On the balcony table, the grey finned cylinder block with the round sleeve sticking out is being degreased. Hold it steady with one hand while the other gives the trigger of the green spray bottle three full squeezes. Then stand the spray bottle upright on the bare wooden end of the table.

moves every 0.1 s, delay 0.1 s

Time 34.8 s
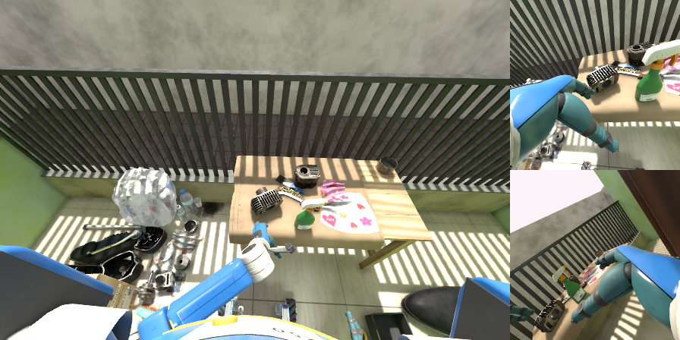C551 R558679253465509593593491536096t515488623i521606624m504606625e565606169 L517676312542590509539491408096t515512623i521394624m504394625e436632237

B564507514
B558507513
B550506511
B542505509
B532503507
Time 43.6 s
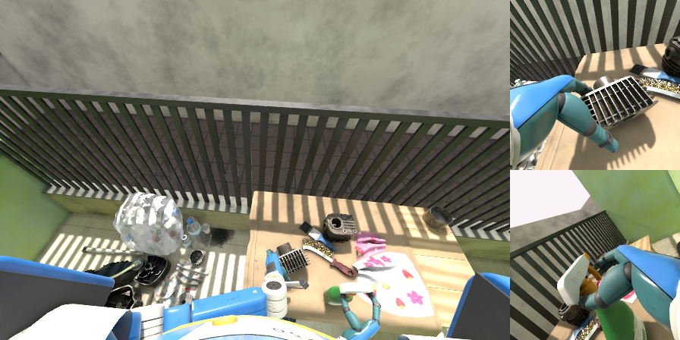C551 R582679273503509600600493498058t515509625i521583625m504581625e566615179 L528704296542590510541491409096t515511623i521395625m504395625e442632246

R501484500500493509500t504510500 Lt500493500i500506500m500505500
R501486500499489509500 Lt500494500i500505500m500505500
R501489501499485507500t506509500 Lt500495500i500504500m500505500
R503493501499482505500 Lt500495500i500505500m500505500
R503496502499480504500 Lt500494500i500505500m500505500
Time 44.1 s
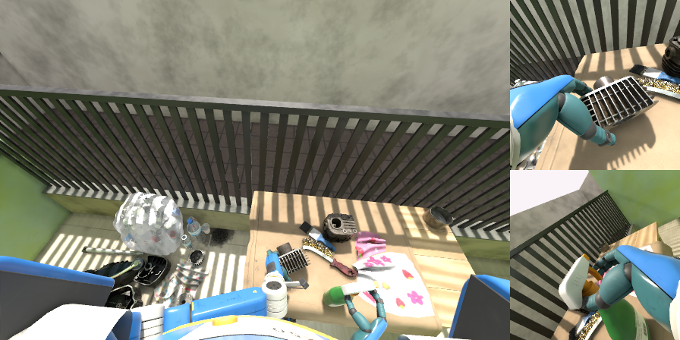C551 R582674273487510599599506513058t512509625i521582625m504582625e576608173 L528704296542590510541491409083t515502624i521405625m504403625e442632246

R503498503499480503500t506509500 Lt500494500i500501500m500505500
R503498503499479503500 Lt500494500i500499500m500505500
R503498503498479503500 Lt500494500m500505500
R503497502498479503500 Lt500495500m500505500
R502497503498479503500t506510500i499496500 Lt500495500m500501500
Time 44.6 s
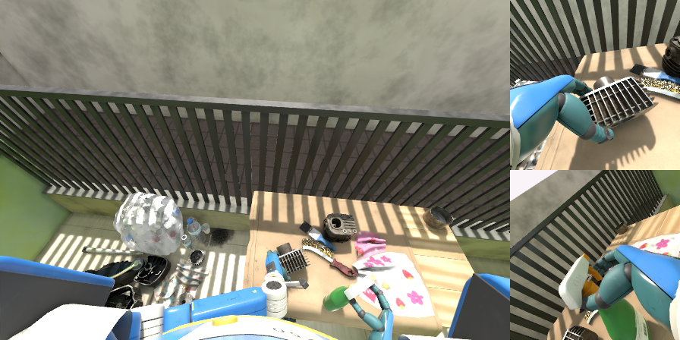C551 R582673274454510588588512545058t513509625i521582625m504582625e597602177 L528704296542590510541491409072t515494624i521406625m504409625e442632246

R502498503498479504500 Lt500495500
R502498504498479504500 Lt500495500
R502498503498480503500 Lt499500500i500501500
R499498500498479503500t507508499 Lt500493500i500506501m500504500
R495499495498479502500 Lt501486499i500511501m500507500
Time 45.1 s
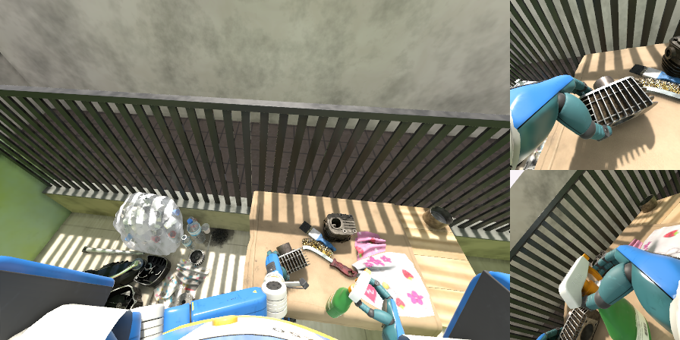C551 R582673275426509566566518572057t514510625i520582626m504582625e615595190 L528704296541590510541491409067t515489624i521406625m504408625e442632246

R487500486497479502500 Lt501480498i500514501m500508500
R480501476497479501500
R475502470497479501500 Lt501481497i499515500m500508499
R474502469497479501500 Li499516500m500506499
R474502470497479501500
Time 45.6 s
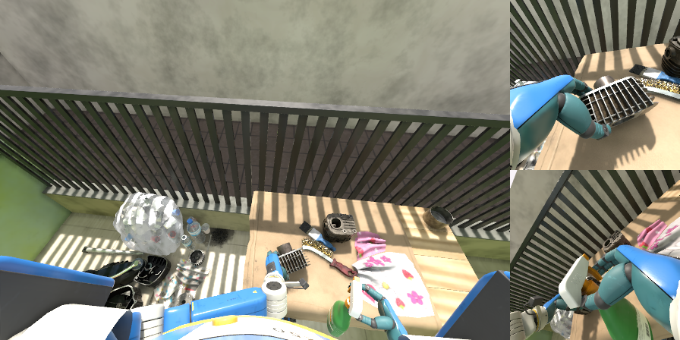C551 R575674266407509536537523590057t515510624i520582626m504582625e623592201 L528704296542590510541492409062t515487624i522407626m504412625e442632246

R474501471497479501500
R474502470497478501500
R475504471497479501500
R479517477497480500500
R485531485497481500500
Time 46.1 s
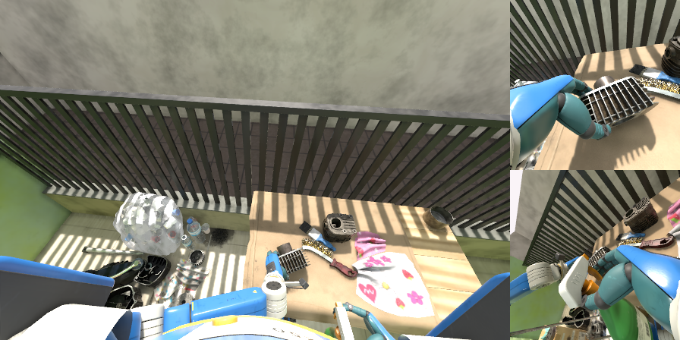C551 R562677250400508501503527596057t515510624i520582626m504582625e625592208 L528704296542590510541492409062t515487624i522407625m504412625e442632246

R491544493497482499500
R496549498497484499500t504508500
R498547500497487499500 Lt502481498i498515500
R498539501498489499500
R498523500
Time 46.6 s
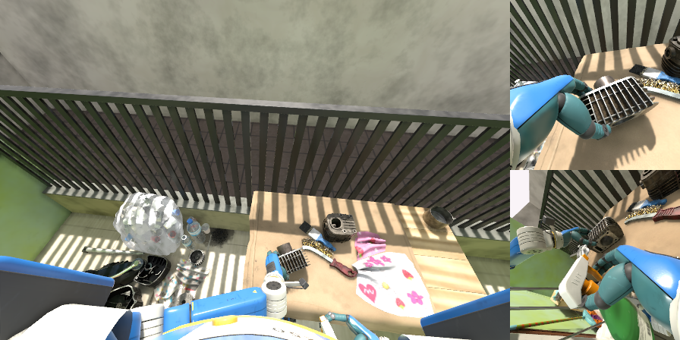C551 R559697245404508473476531592057t515510624i520582626m504582625e615609221 L528704296542590510541491409062t515487624i522408625m504412625e441632246

R498508500499497499500
hold
hold
hold
R499498499499500499500
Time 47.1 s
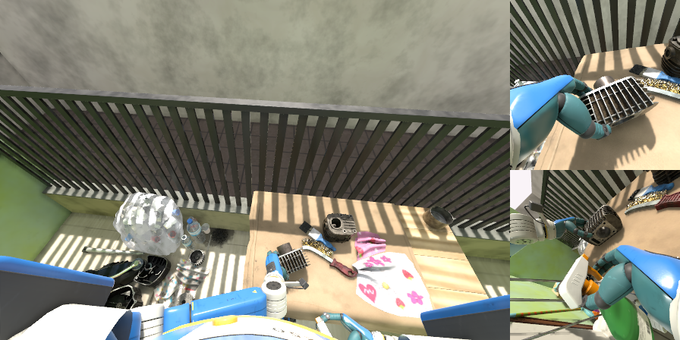C551 R559703245406508467471532590057t514511624i520582626m504582625e609615226 L528704296542590510541491409062t515487624i521407625m504413625e442632246

Rt506516499i500490499m500494499
Rt507527495i500483497m500490498
Rt507531494i500479497m500488498
Rt506531493i499476496m500487498
Rt506529492i499475495m500489498
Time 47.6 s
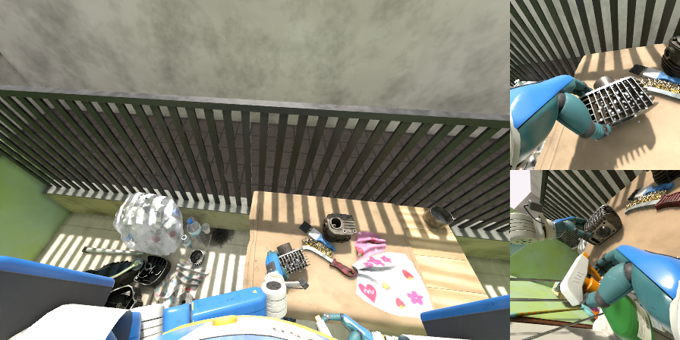C551 R559703245406508467471532590046t515517624i521580625m504576624e610615226 L528704296542590510541491409062t515487624i521407625m504413625e442632246

Rt507530492i499475494
hold
R499499500t505523495i500481497m500493499
Rt501508499i500494500m500498500
Rt500499500i500501500m500501500
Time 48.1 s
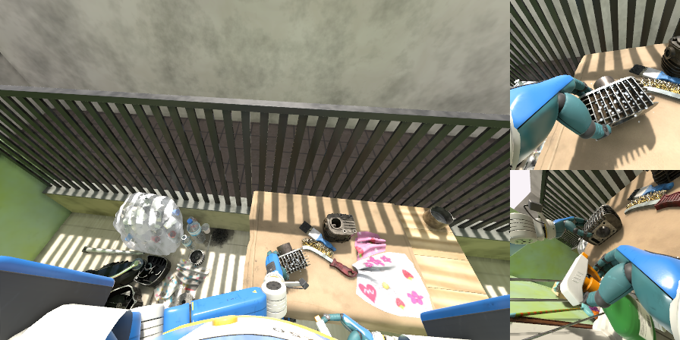C551 R559704245406508467471533590045t515517624i521579625m504574625e610615226 L528704296542590510541491409062t515487624i521407625m504413625e442632246

Rt501497500i500503500m500503500
Rt503497500i500505500m500503499
Rt504499500i500504500m501503499 Lt503481497
Rt505501500i500504500
Rt506501500i500501500
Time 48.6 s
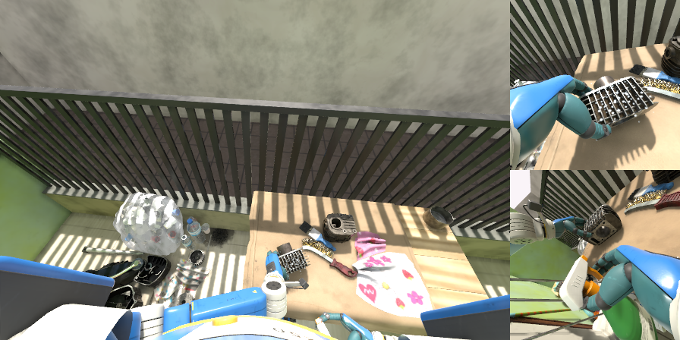C551 R559704245406508467471533590059t511509624i521584626m503583625e609615226 L528704296542590510541491409062t515487624i521407625m504413625e442632246

Ri500497500m501500500
Rt504505500i500497500m500498500
Rt504510500i500495500m500497500
Rt504514500i500494500m500495500
Rt504511500
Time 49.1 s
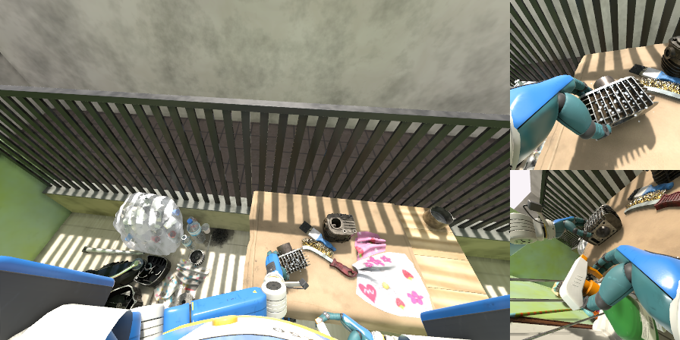C551 R559704245406508467471533590059t511511624i521585626m504585625e609615226 L528704296542590510541492409062t516487624i521407625m504413625e442632246

Rt504509500
R499497499t504505500i500496500m500497500
Rt504503500i500498500
Rt504502500m500498500
Rt505502500i500499500
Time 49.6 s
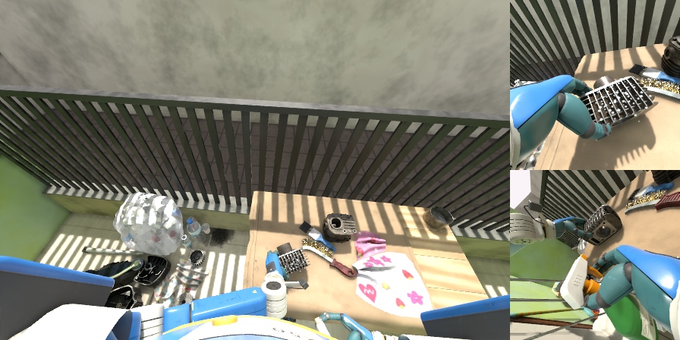C551 R559703245406508467471533590057t511513624i521585626m504585625e610615226 L528704296542590510541492409062t516487624i521407625m504413625e442632246

Rt505504500i500497500m500496500
Rt505506500i500496500
Rt505515499i499490500m500492499
Rt506526496i499483498m500489498
Rt507532493i499480497m500487497
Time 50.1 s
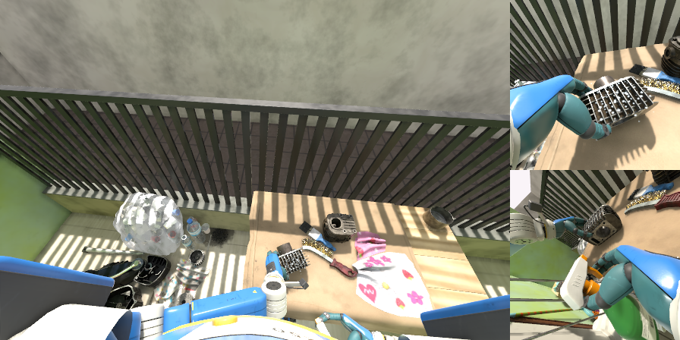C551 R559703245406508467471533590058t511512624i521584626m504585626e610615226 L528704296542590510541492409062t516487624i521407625m504413625e442632246

Rt506529493i500480497
Rt506529492i500476495m500488498
Ri499475495
hold
Rt508529492i499476496
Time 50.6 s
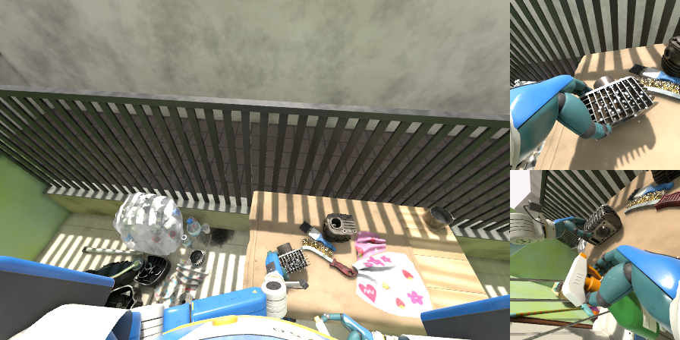C551 R559704245406508467471533590045t510520624i521581625m504577624e610615226 L528704296542590510541492409062t516487624i521407625m504413625e442632246

hold
Rt506523495i500483498m501493499
Rt502508499i499494500m500498500
Rt500499500i499501500m500501500
Rt500497500i499503500m500503500
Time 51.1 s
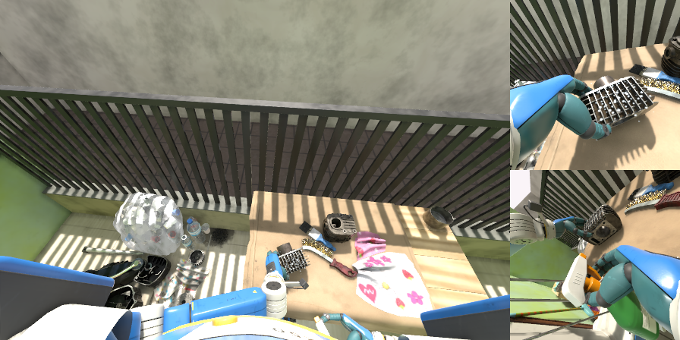C551 R559704245406508467471533590045t510519624i521581626m504577625e610615226 L528704296542590510541492409062t516487624i521407625m504413625e442632246

Rt501497500i500504500m500503500
Rt505496500i500504499m501501499
Rt508498500i501503499
Rt511498500 Li498515500m501505500
Rt508502500i500499500m501500500
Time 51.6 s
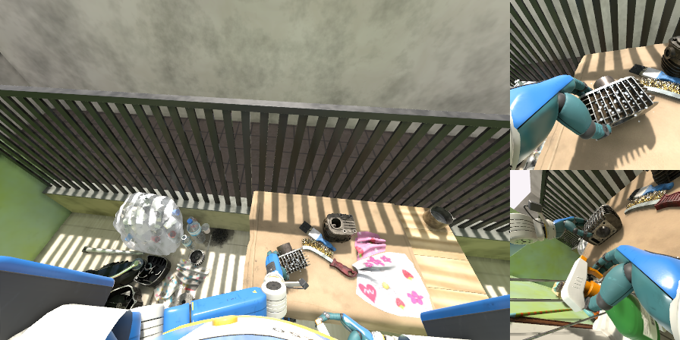C551 R559703245406508467471533590061t508510624i521587625m504585625e610615226 L528704296542590510541492409062t516487624i521407625m504413625e442632246

Rt504508500i500495500m500499500
Rt502513499i500491500m500497500
Rt502513499i500492500m500495500
Rt503519498i500487500m500491499
Rt505529494i499481498m500488498
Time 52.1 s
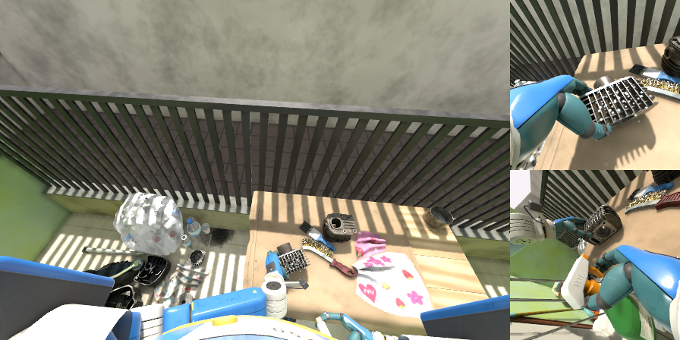C551 R559703245406508467471533590058t510513624i521585625m504586625e610615226 L528704296542590510541492409062t516487624i521407625m504412625e442632246

Rt506528494i499480498
Rt507529493i499477496m501488498
Rt507527493i499476496m501489499
hold
Rt507528493
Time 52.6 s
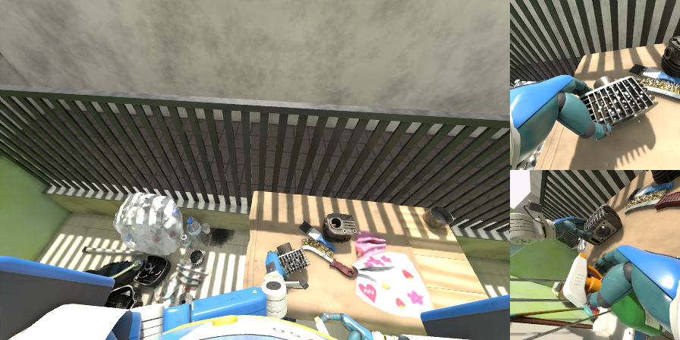C551 R559704245406508467471533590045t508520623i521581625m504578624e610615226 L528704296542590510541492409062t516487624i521407625m504412625e442632246

Rt505522495i499483497m500493498
Rt502508499i500494500m500498500
Rt500499500i500501500m500501500
Rt501497500i500504500m500503500
Rt502497500i500504500m500503500
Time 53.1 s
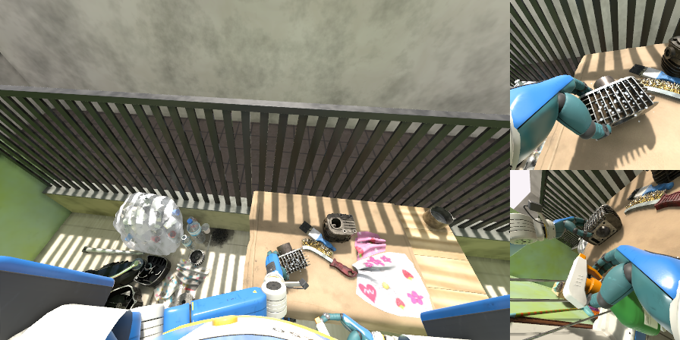C551 R559703245406508467471533590049t506517624i522582626m504581625e610615226 L528704296542590510541492409062t516487624i521407625m504412625e442632246

Rt503501500m500499499
Ri500501500
Rt504503500m501496499
Rt511503501m500499500
Rt511507501i499497500m500498500
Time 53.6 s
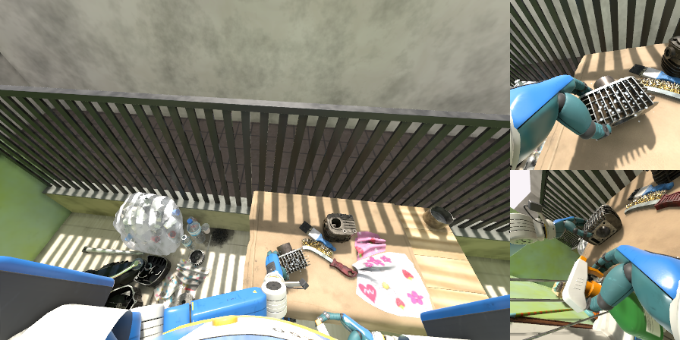C551 R559703245406508467471533590059t505513623i522586626m504586625e610615226 L528704296542590510541492409062t516487624i521407625m504412625e442632246

Rt510512500i499493500m500496500
Rt505515499i499490500m500494500
R503492499500503500500t502513499i500491500 Lt501490500i499508501m501503500
R510481499500508502500t502511499i500492500 Lt499500500i500501500m500501500
R518469498499514503500t503509499 Lt500502500i500498500m500498500
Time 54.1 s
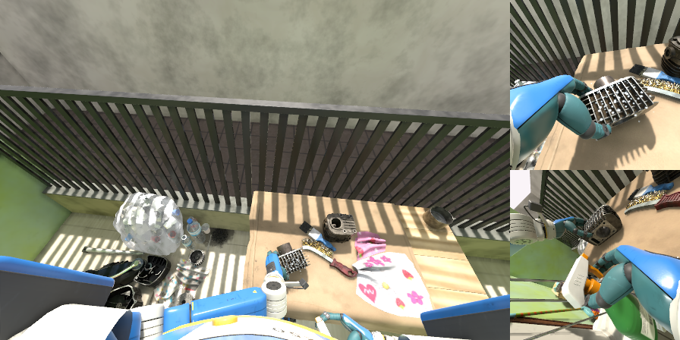C551 R559703245406508468472532590054t509516624i521585626m504585625e610614225 L528704296542590510541492409062t516487624i521407625m504412625e442632246

R523460496498518504500t504508499 Lt500504500i500496500m500496500
R525454496498520505500t504507499i500494499m501496499 Lt500514500i500490500m500489500
R525454497499520506500i500494500 Lt501526497i500491499m500480499
R525455498499521505500i500495500m501497500 Lt500520498i500493499m500485499
R526456498499521505500t504509500m500497500 L499499500i500497499
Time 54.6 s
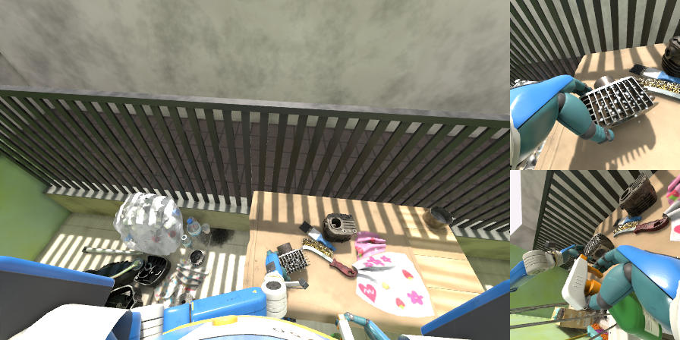C551 R570685246400500496496533594055t507515623i522584625m504585625e622599212 L528704296542590510541491409087t515501624i521397625m504401626e442632246

R531462499499521505500 L497492498t500502500m500499500
R538473503499521504500 L492481494i500498499
R545483506500521502500 L488471491
R549490509500521501500t503508500 L486467490e479498494
R552494510500521500500 L487465490e480498496
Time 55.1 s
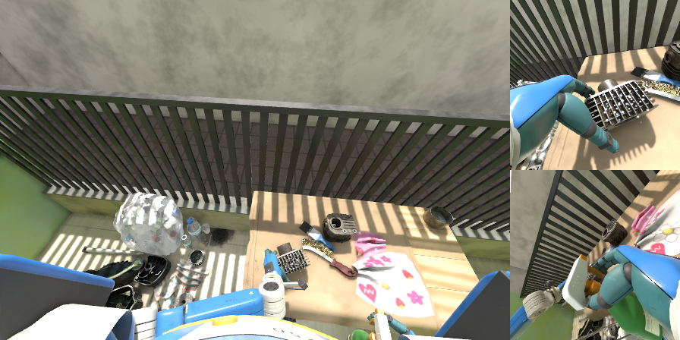C551 R587669249405494531527534590056t507515624i522585626m504586625e626586202 L526698294542590510541491409096t515513623i521395624m504393625e437632244

R552496511500521500500 L488467489e482498495
R553495511500521500500 L490474492
R553495511500522500500 L494486495
R552495511500522500500 L498495499
R552496512500522500500
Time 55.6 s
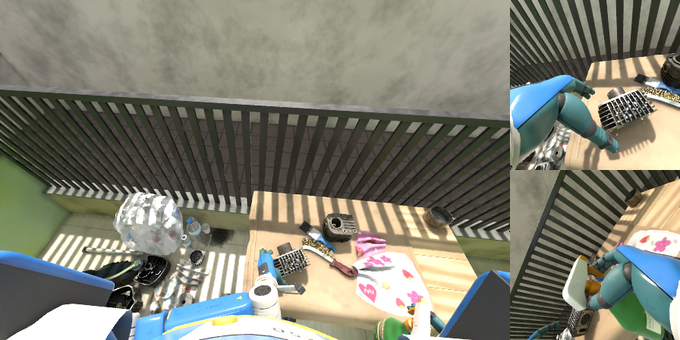C551 R614667255421494562556534575056t505515624i522585626m504586625e625585198 L521685290542590510541491409096t516512623i521394624m504393625e430631242

R552496513500522500500
R552496512500522500500
R550495512500522500500
R547497511500521500500e499504503
R544498510500522499500e499505503
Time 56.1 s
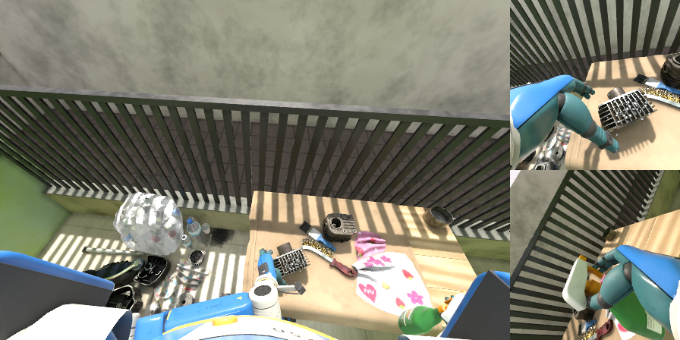C551 R641666262448494585580533551056t505515624i522585626m504586625e624586197 L521685290542590510541491409096t516512623i521394624m504393625e430631242

R541500509500521499500
R540501509499522499500
R539501509499521500500
R538501509500522500500
R539501510500522499500
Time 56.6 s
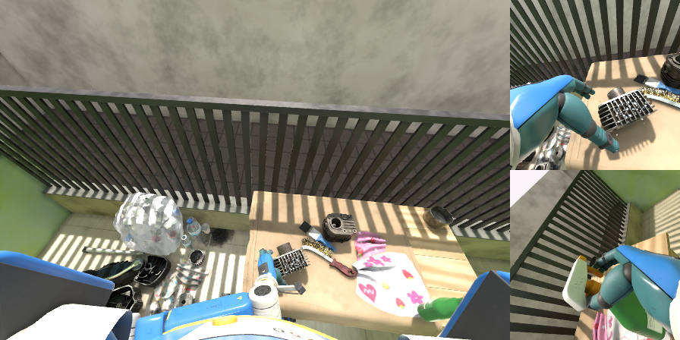C551 R663667268481494598593532520056t505515624i522585626m504586625e622590198 L521685290542590510541491409096t516512623i521394624m504393625e430631242

R539501510500522499500
R539500510500521499500
R537501509500521499500
R535504509499521498500
R526509507499519496500
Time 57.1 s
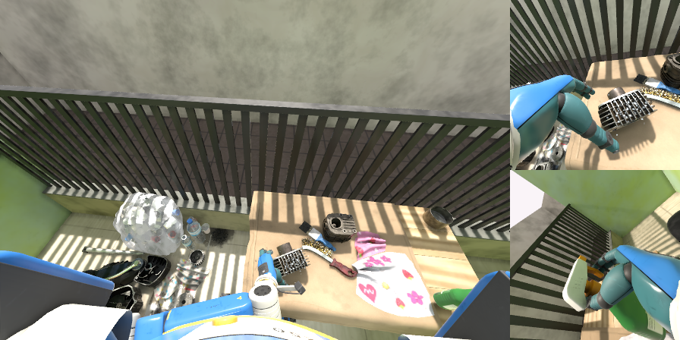C551 R684669272517494598594530486056t505515624i522585626m504586625e619598202 L521685290542590510541491409096t516512623i521394624m504393625e430631242

R514514504498517493500
R504515501497513492500
R499513500497509493500
R498509500498506494500
R497507500499504495500
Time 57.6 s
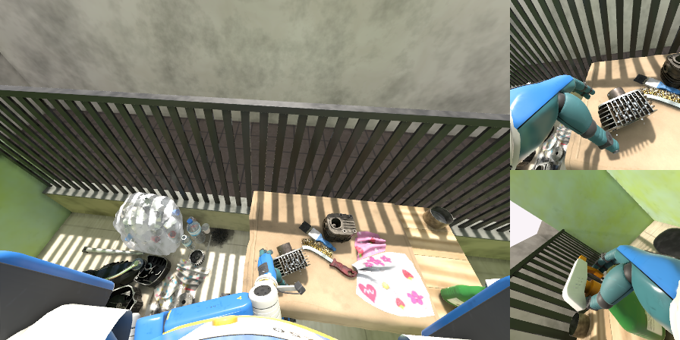C551 R693676274540494591590520462056t505515624i522585626m504586625e612610214 L521685290542590510541491409096t516512623i521394624m504393625e430631241

R497503500499503497500
hold
hold
hold
hold
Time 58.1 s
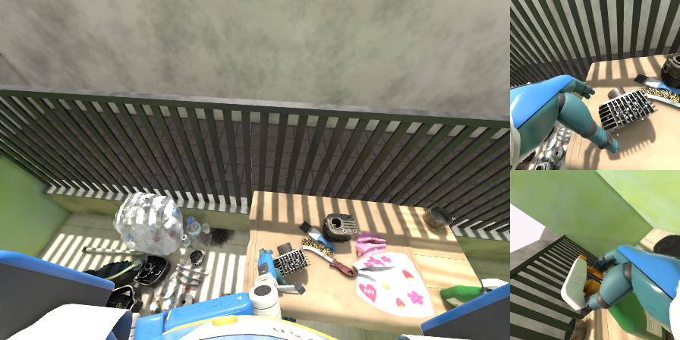C551 R693678274544493590589514458056t508514624i522585626m504586625e610614220 L521685290542590510541491409096t516512623i521394624m504393625e430631242

hold
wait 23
R499501500t501507499i500496500m501497500
R499503500t501503500i500499500m500499500
R499504500t500499500i500501500m500501500
R499504500t499497500i499503500m499503500
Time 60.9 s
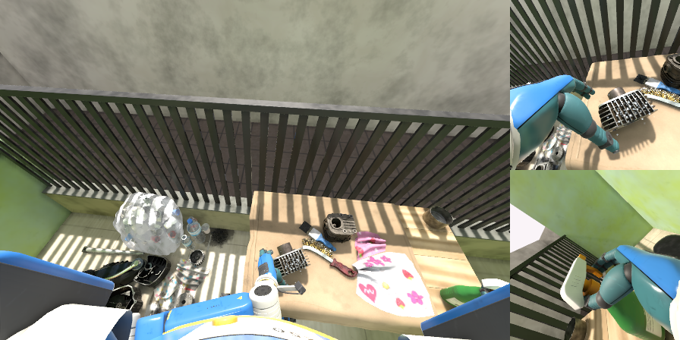C551 R693679274544493590589514458057t509514624i523585626m505586625e610614221 L521685290542590510541491409096t516512623i521394624m504393625e431631242

R499504500t498496500i499504500m499505500
R499502499t502481500i499515500m500515500
R498500495t504482500i499515499m500515500
R495499492t505484499i499508500m500510500
R493499487t504494499i499502499
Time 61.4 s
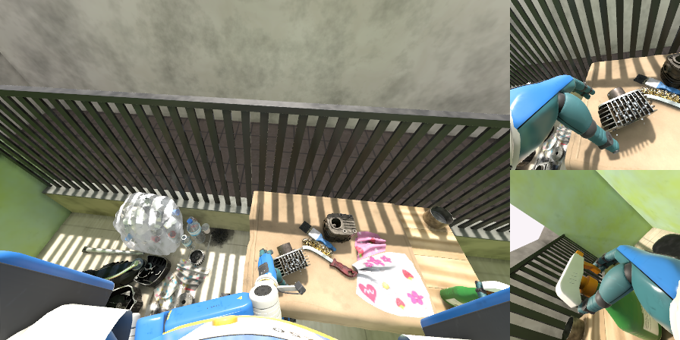C551 R692681274544493590589515458087t510498625i522600626m505599626e608616223 L521685290542590510541491409096t516512623i521394624m504393625e430631241

R491499483
R489498478t502499500
R486498474e501494476
R484497470
R483497469
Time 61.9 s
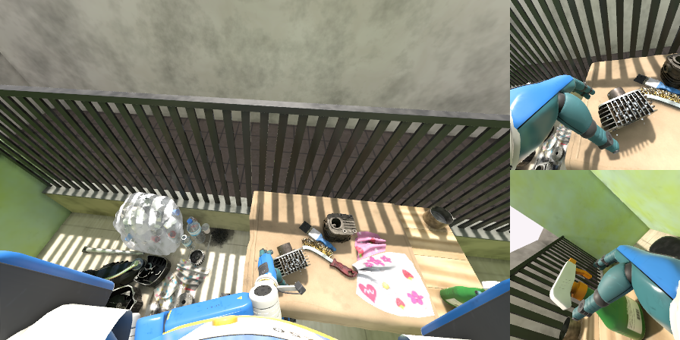C551 R688681265544493590589515457094t515491624i521598626m504602626e608614214 L521685290542590510541491409096t516512623i521394624m504393625e430631242

R484497469
R485497473
R490497483
hold
R499498499
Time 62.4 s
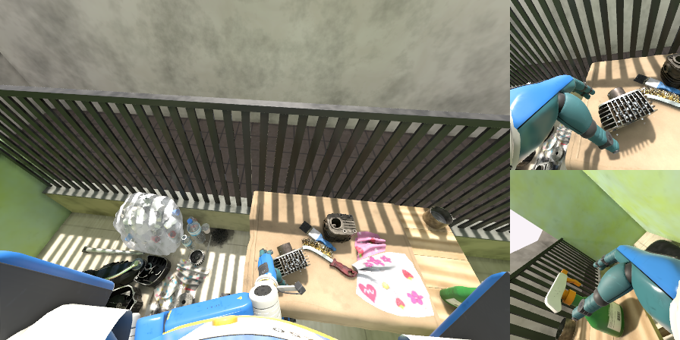C551 R682681252544493590589515457094t515491624i521598626m504602626e607611203 L521685290542590510541491409096t516512623i521394624m504393625e430631242

hold
hold
hold
hold
hold
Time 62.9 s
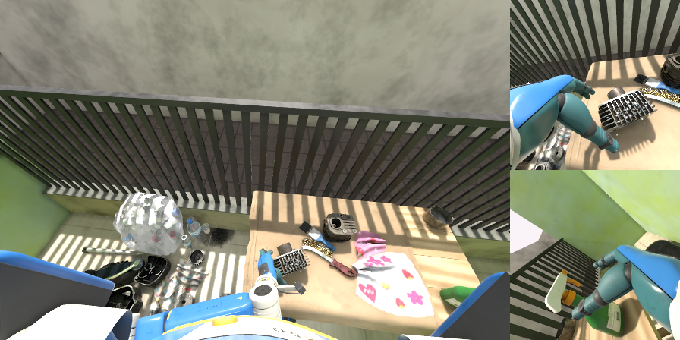C551 R682681252544493590589515458094t515491624i521598626m504602626e607611202 L521685290542590510541491409096t516512623i521394624m504393625e430631242

hold
hold
hold
hold
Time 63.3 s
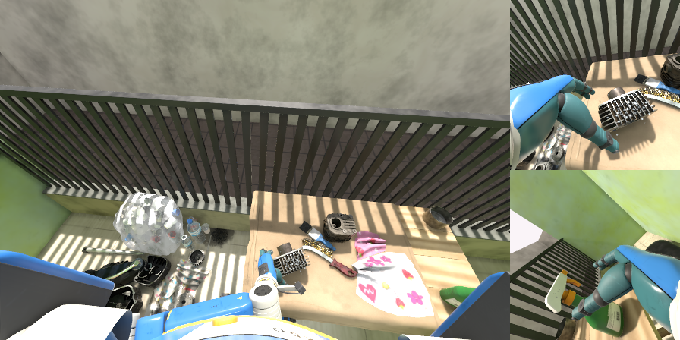C551 R682681252544493590589515458094t515491624i521598626m504602626e607611202 L521685290542590510541491409096t516512623i521394624m504393625e430631242

hold
hold
hold
hold
hold
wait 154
done
